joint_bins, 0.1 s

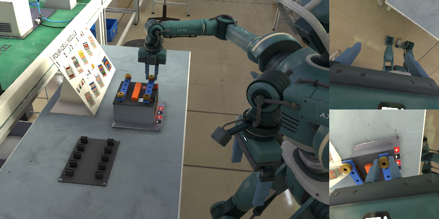R joints 76 82 -73 92 -93 92 114, 416 -504 152, 2 -1 -100, -97 25 -2, 24. L joints -14 128 38 121 131 -86 47, 329 257 330, 0 0 -100, 0 -100 0, 110. Torso joints 380. Base. Camera 600 699 824, -17 -81 -57, -98 17 4

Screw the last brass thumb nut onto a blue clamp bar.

126 128 130 128 128 128 170 1 128 128 128 128 128 128 128 255 128 128 128 128
